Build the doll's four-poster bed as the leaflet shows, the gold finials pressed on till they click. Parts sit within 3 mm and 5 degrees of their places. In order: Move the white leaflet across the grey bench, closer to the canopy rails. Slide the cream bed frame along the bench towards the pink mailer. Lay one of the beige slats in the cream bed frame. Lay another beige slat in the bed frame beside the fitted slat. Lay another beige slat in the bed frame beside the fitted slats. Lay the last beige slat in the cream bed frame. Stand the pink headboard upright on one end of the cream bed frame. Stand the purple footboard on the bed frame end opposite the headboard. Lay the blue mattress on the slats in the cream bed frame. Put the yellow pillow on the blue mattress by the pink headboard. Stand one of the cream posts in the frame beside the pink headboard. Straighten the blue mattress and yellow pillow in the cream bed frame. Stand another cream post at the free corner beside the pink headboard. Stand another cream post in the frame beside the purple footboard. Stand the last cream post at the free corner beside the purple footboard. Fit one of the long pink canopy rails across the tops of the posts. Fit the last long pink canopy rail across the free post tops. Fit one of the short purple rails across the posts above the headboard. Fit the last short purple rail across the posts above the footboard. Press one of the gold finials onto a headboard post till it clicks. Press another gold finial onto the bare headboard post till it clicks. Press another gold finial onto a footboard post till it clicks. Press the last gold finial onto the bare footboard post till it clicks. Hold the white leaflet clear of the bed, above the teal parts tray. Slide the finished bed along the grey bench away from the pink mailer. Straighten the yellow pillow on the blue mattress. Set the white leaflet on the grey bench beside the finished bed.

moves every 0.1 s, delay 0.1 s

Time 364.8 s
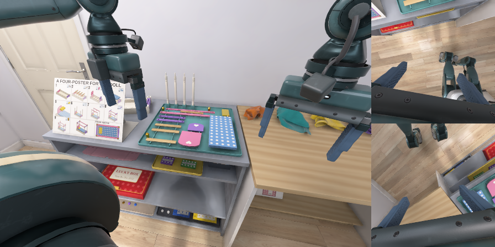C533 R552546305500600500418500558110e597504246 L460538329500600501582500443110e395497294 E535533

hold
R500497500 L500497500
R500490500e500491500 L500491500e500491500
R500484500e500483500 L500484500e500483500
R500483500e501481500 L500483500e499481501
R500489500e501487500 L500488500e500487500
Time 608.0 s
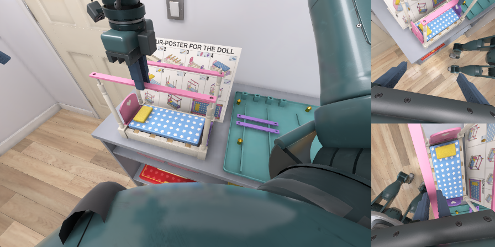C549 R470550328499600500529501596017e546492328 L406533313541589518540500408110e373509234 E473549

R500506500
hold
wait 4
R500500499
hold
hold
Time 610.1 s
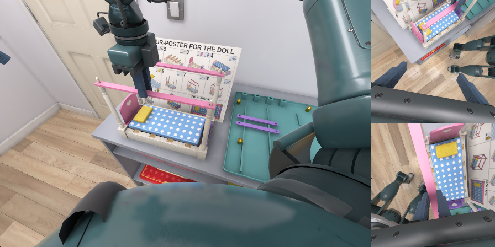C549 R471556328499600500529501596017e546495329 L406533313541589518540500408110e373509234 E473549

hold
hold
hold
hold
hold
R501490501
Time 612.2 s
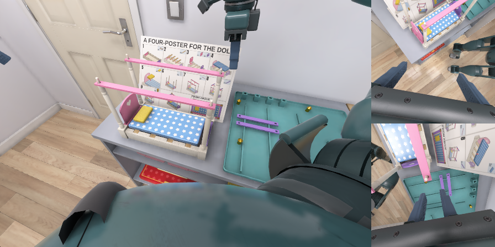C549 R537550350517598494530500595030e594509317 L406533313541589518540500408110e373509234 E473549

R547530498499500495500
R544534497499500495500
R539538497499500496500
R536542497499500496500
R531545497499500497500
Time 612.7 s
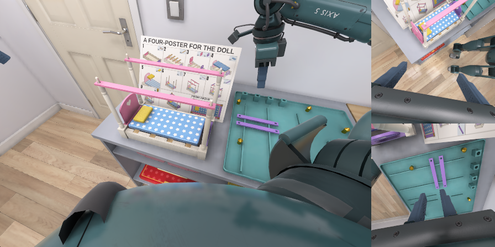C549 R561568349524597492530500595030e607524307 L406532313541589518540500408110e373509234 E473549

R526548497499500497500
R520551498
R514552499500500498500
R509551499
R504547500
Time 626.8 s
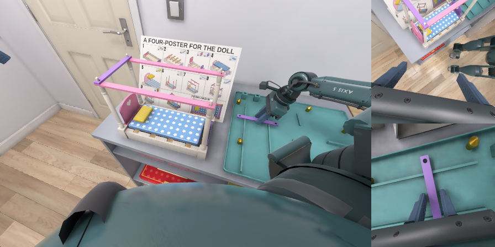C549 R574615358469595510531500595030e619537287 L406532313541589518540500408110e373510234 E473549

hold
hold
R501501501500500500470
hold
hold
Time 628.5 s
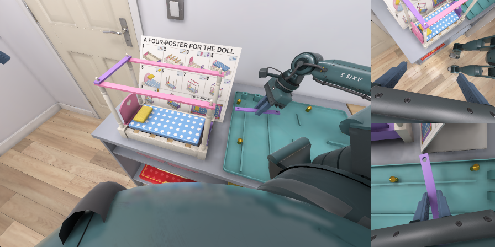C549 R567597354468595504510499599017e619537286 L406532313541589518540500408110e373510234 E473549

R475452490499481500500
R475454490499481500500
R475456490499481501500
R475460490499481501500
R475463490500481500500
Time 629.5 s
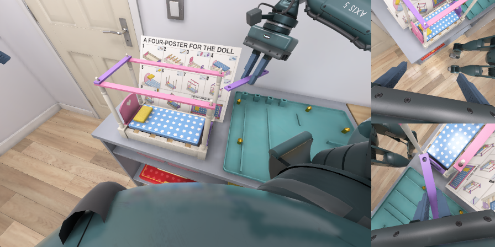C549 R541556343474595482442500581017e609528305 L406532313541589518540500408110e373510234 E473549

R476483491499482501500e484483517
R476488491499481500500e482485518
R477489491500481500500
R477490490500481500500
R477490490500481500500
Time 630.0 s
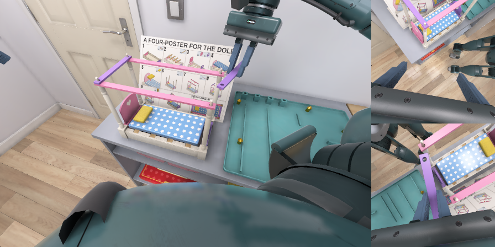C549 R527548338483595473415500553017e598519317 L406532313541589518540500408110e373510234 E473549

R478492491500482500500
R480496492500484501500
R486505495500489501500
R493512497500494500500
R498510499500497500500
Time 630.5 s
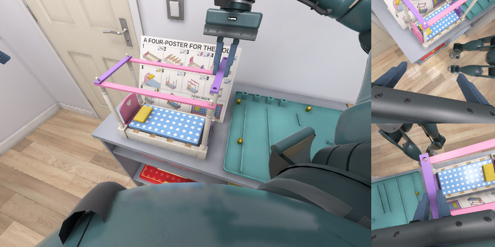C549 R519547334489595470405500531017e591515322 L406532313541589518540500408110e373510234 E473549

hold
R500500500
hold
R499501499
R498504497
R498506495499500500500
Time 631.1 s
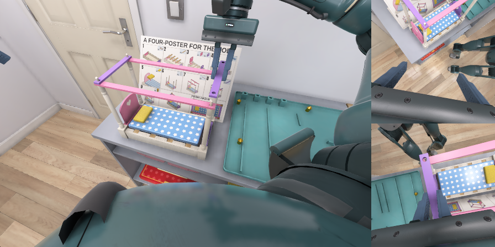C549 R518549334490595470405499530017e591516322 L406532313541589518540500408110e373510234 E473549

R498505496
hold
R500500500
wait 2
R500502500
R500504500
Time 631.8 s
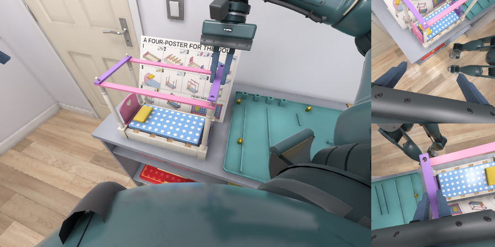C549 R518551333490594469405500530017e591517322 L406532313541589518540500408110e373510234 E473549

R500505500
R500505500
R500504500
hold
hold
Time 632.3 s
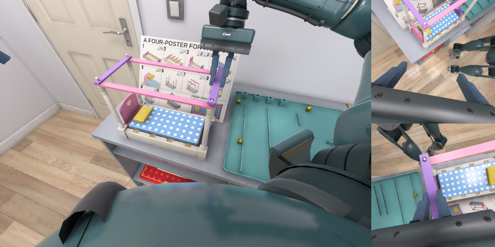C549 R518553333490594469405500530017e591518322 L406532313541589518540500408110e373510234 E473549

hold
R500505500
R501510501500500501500
R501509501
hold
hold
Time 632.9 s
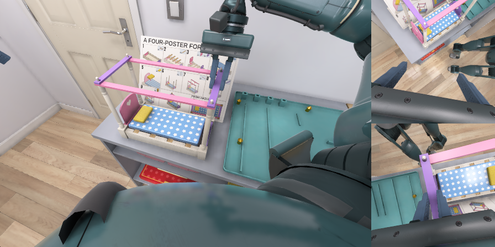C549 R518555333489594469405499530017e592519322 L406532313541589518540500408110e373510234 E473549

hold
R501502500500500500513
hold
hold
hold
hold
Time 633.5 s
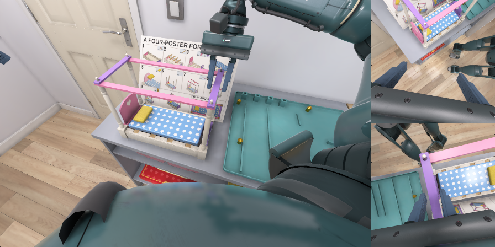C549 R518556333489594469405499530030e592519322 L406532313541589518540500408110e373510234 E473549

hold
R501491500500501500500
R502484500500504500500
R506486499500510500500
R509494498500515500500
R511499498500518500500
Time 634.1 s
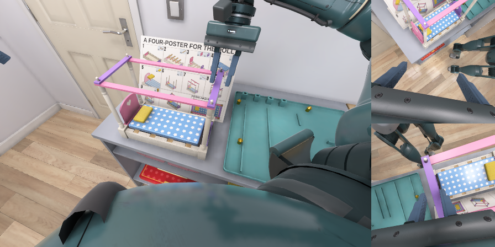C549 R520551332485594471409499542030e595519320 L406532313541589518540500408110e373510234 E473549

R512501499500519500500
R513502499499520501500
R513503498499520501500
R513505498500519500500
R512507499500519500500
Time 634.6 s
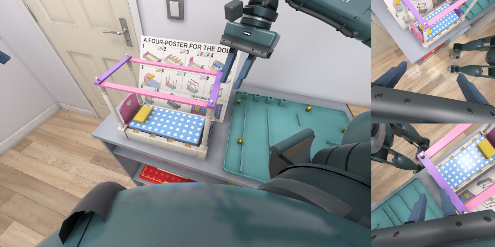C549 R526552332475594476428499569030e603523313 L406532313541589518540500408110e373510234 E473549

R512511499500519500500
R513514499500519500500
R513518499500519500500
R513521499500519500503
R513524499499519500500
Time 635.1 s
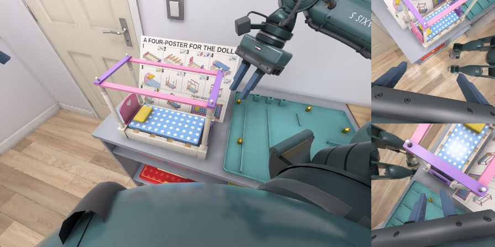C549 R534561331468594488460499592033e613530300 L406532313541589518540500408110e373510234 E473549

R514527499499519500500
R514532499500519500500e512516473
R513534499501519500500e511517472
R513536499500519500500
R514538499500519500504
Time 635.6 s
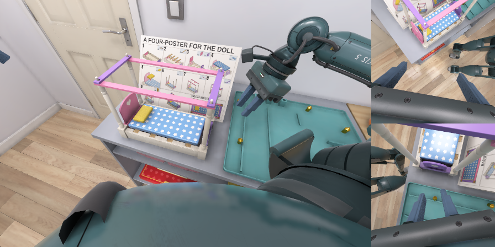C549 R540578330465594499495499600033e619538287 L406533313541589518540500408110e373510234 E473549

R515541498500519500500
R514540499500519500505
R514540499500518500500
R512538499500516500500e504504483
R508532499501510500500
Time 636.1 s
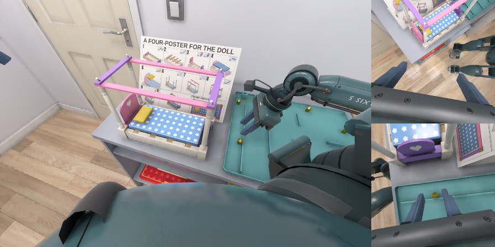C549 R547599330466594510528500596038e622540275 L406533313541589518540500408110e373510234 E473549

R504523500501505500500
R502512500
hold
hold
hold
R499507499
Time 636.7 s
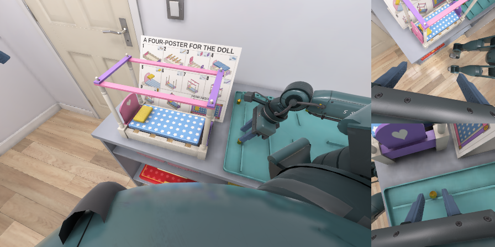C549 R549605330467593512532499595038e622540274 L406532313541589518540500408110e373510234 E473549

R499515499
R499517499
R500515500
R500513500e499493508
R500512499
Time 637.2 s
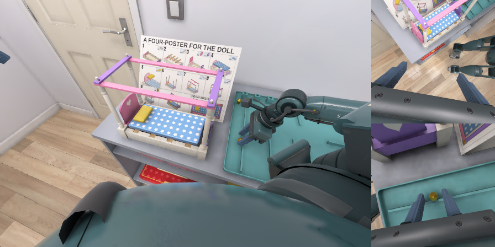C549 R548612330467593512532499595038e621538277 L406532313541589518540500408110e373510234 E473549

R500507500
hold
hold
R500500500500500500462
hold
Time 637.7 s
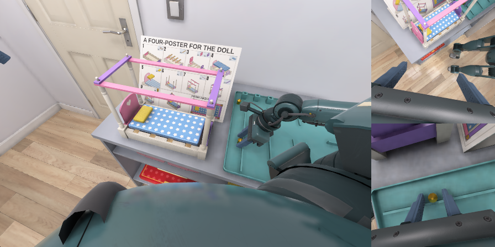C549 R548615330467593512532499595038e621537279 L406532313541589518540500408110e373510234 E473549

hold
hold
hold
hold
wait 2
R500490500
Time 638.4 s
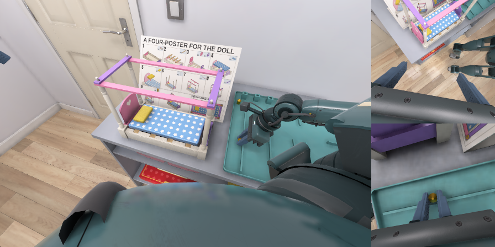C549 R548615330467593512532499595018e621537279 L406532313541589518540500408110e373510234 E473549

R500478500
R500464500
R499454500
R499447500e501505491
R498445501e500506498
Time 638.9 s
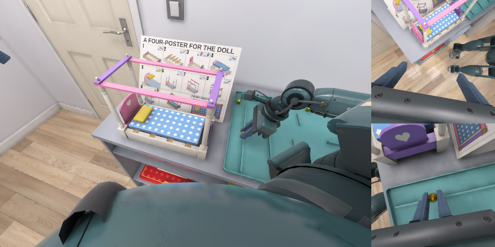C549 R548601330467593512532499595018e622538274 L406532313541589518540500408110e373510234 E473549

R495445502e498503509
R492445504499500501500e496500519
R487446506
R482447508
R476450511
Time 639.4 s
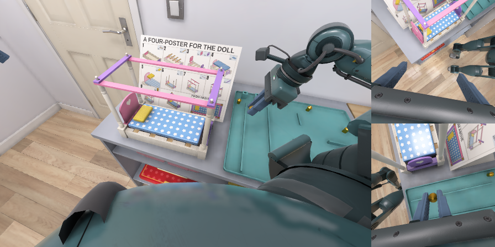C549 R545571331466593512532500595018e621538279 L406532313541589518540500408110e373509234 E473549

R471454513
R466458515
R462462517e472474547
R458467519e469471543
R457471520
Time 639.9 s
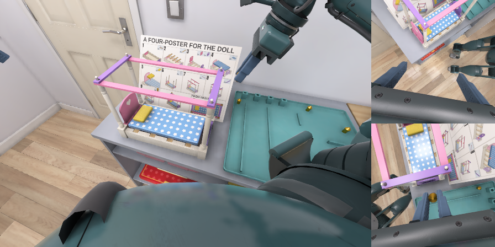C549 R530548338467594511532500595018e610528304 L406532313541589518540500408110e373509234 E473549

R455474520
R454478521500499501500
R452483522
R452486522
R450490522
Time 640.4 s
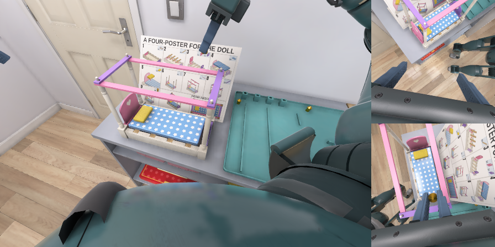C549 R503534350467594510531501595018e584512325 L406532313541589518540500408110e373510234 E473549

R450494522
R450500523
R451504523501499500500e454491512
R451509523
R451512523
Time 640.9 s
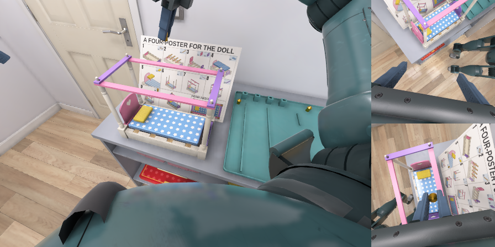C549 R479532361467594510531501595018e564507332 L406532313541590518540500408110e373510234 E473549

R451514523
R453514523
R456516521
R462517518
R475518513
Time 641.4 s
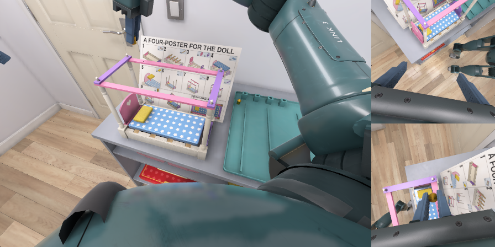C549 R454539372467594510530501595018e536509334 L406532313541589518540500408110e373510234 E473549

R490518507
R499512503
hold
hold
hold
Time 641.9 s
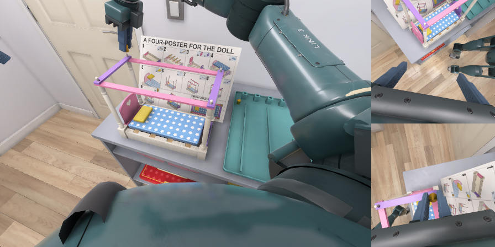C549 R447546376466593511530500595018e529512334 L406532313541589518540500408110e373510234 E473549

R499502500501499501500
R498504500
R499504499
hold
R500500500
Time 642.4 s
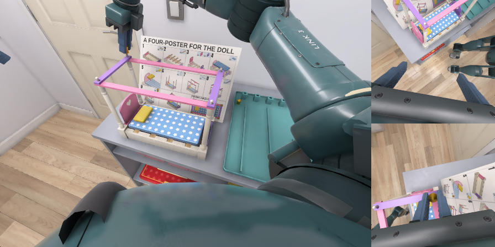C549 R446547375465593512530499596018e530513334 L406532313541589518540500408110e373510234 E473549

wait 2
R499502500
R499504499
R500506499
R500506500
hold
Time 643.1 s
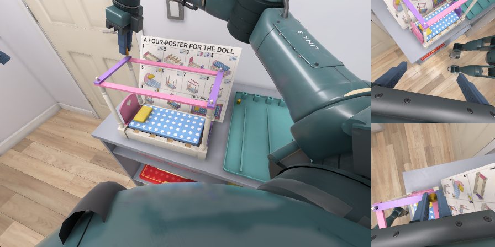C549 R446548375465593512530499595018e530513335 L406532313541589518540500408110e373510234 E473549

R500501500
hold
hold
R500504500
R500509500
R500512500
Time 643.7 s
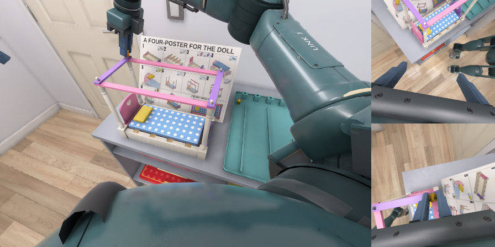C549 R446550375465593512530499596018e530514335 L406532313541589518540500408110e373510234 E473549

R500514500
R500515501
hold
hold
R500510501
R500505501
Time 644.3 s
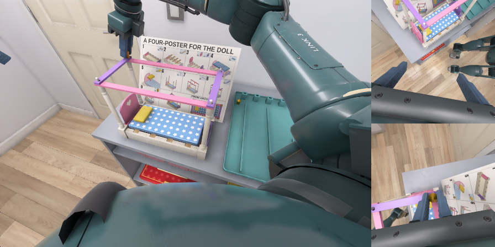C549 R446550375464592512530499595018e531515336 L406532313541589518540500408110e373510234 E473549

R500501501
R500497501
hold
R500497500
hold
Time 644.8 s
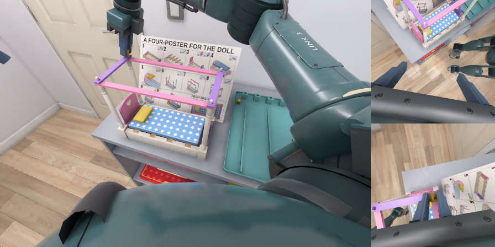C549 R446550375466593511530499595018e530514335 L406532313541589518540500408110e373510234 E473549

hold
hold
R500503501
R500505501
R501504501
hold
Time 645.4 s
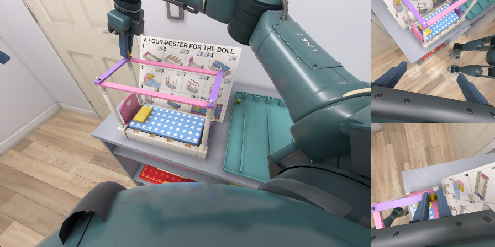C549 R446550375465593511530499596018e530514335 L406532313541589518540500408110e373510234 E473549

hold
hold
R500503501501501500515
hold
R500501501500500500500
hold
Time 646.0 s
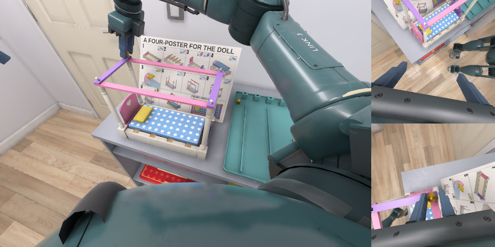C549 R446551376465593512530499595033e531514335 L406532313541589518540500408110e373510234 E473549

hold
hold
R500491500
R503481500
R515477501
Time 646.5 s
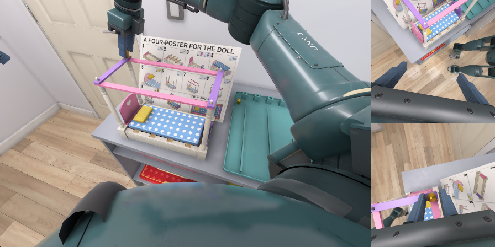C549 R447548376465593512530499595033e530514335 L406532313541589518540500408110e373510234 E473549

R530480503
R543483506
R550486506
R552488506
R552489506e542496497
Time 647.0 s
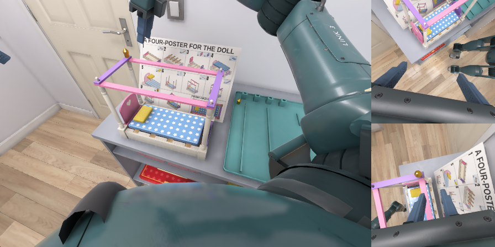C549 R469538378465593512530499595033e550510335 L406532313541589518540500408110e373510234 E473549

R552490507499501499500
R553490507
R553492506
R553493506
R553495506
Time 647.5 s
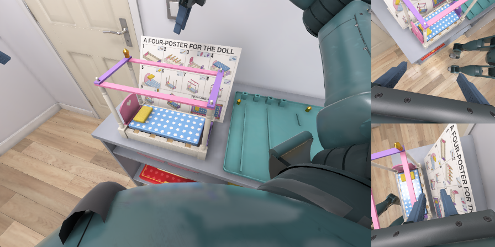C549 R497534381466593512531499595033e570511332 L406533313541589518540500408110e373510234 E473549

R554497506
R554500506
R554501507
R554503507499501499500
R553505506499501499503
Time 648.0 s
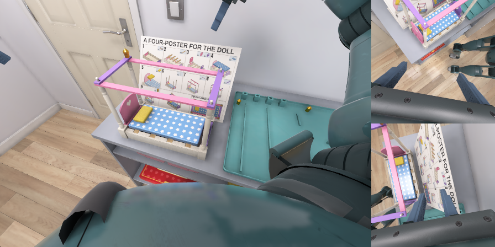C549 R526533385466593512531499595033e586515325 L406533313541589518540500408110e373510234 E473549

R552510506
R550517506
R545527505
R539536504
R531543503
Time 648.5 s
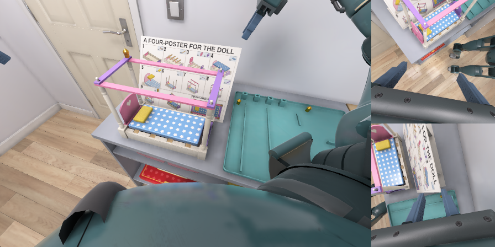C549 R549543388466593512532500595036e595521320 L406533313541589518540500408110e373510234 E473549

R525547503
R519550502
R515552502
R511552501e507508492
R508552501e505506494
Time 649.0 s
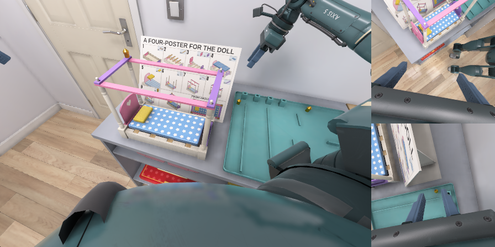C549 R560572389466593511532500595036e604529313 L406533313541589518540500408110e373510234 E473549

R506553500
R504553500
R502550500
R500546500
R500535500
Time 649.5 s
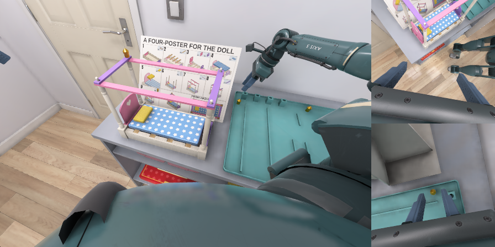C549 R562596389466593511532500595036e604533312 L406532313541589518540500408110e373510234 E473549

R500523500
R500511500
hold
hold
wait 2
R499497496
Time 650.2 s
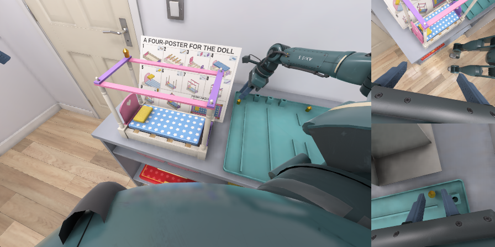C549 R562605389466593512532500595036e603535314 L406532313541589518540500408110e373510234 E473549

R498494492500500500503
R497498487
R496504484
R497509488
R499510496
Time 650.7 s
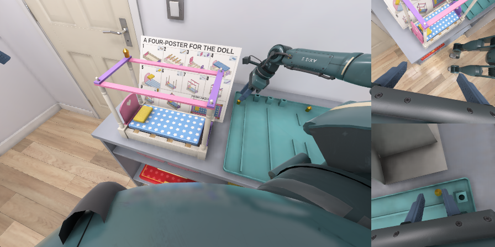C549 R561604384466593512532500595039e606535310 L406532313541589518540500408110e373510234 E473549

R499507499
hold
R500500500
hold
hold
hold
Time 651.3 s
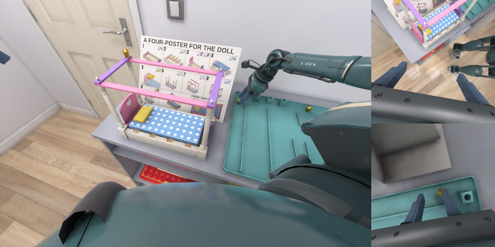C549 R560607383466593512532500595039e606535310 L406532313541589518540500408110e373510234 E473549

hold
R499500501
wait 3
R501503506
R503505511500500499500
R503507512
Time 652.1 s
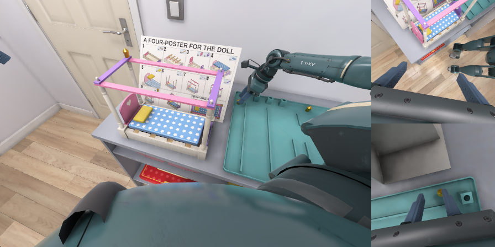C549 R560608385466593512532500595039e604535312 L406532313541589518540500408110e373510234 E473549

R502509509
R501510505
R500511501
R500510500
R500509500
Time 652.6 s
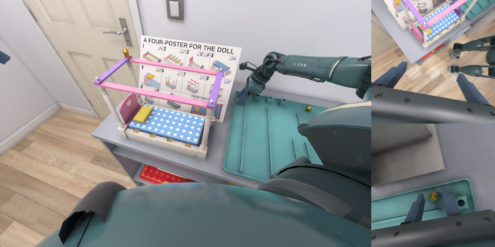C549 R561613388467594511532500595039e602537315 L406532313541589518540500408110e373510234 E473549

hold
R500502500
R500500500
R500500500500500500462
hold
hold
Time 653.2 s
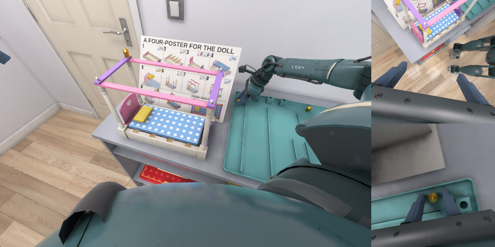C549 R561615388467594512532500595033e601538315 L406532313541589518540500408110e373510234 E473549

hold
hold
hold
hold
hold
R500490500
